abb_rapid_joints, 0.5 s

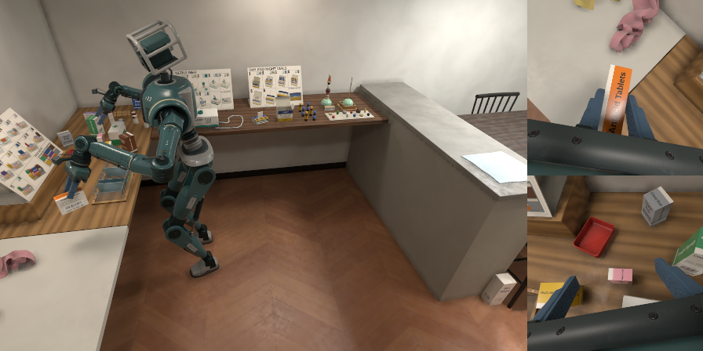R joints -9 56 20 135 -125 82 21, 412 -350 987, 64 8 -76, 13 -99 1, 110. L joints 48 75 -39 117 -123 86 57, 484 408 1022, 52 21 -83, 38 -93 0, 31. Torso joints 400. Base. Camera 137 1548 1776, -30 -76 -58, -93 37 1
T_ROB_R: MoveAbsJ [-9.1,55.8,20.0,135.4,-125.5,81.8,20.6], vmax, fine, tool0;
T_ROB_R: g_MoveTo 110.0;
T_ROB_L: MoveAbsJ [48.4,74.6,-38.8,117.1,-123.3,85.6,57.0], vmax, fine, tool0;
T_ROB_L: g_MoveTo 31.1;
Set_torso [400.1];
Set_base [0.0,0.0,0.0];

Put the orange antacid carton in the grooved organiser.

T_ROB_R: MoveAbsJ [-9.2,55.7,20.1,135.4,-125.5,81.7,20.6], vmax, fine, tool0;
T_ROB_L: MoveAbsJ [48.5,74.5,-38.8,117.1,-123.4,85.7,57.0], vmax, fine, tool0;
T_ROB_L: g_MoveTo 0.0;
Set_base [1.4,2.3,0.7];
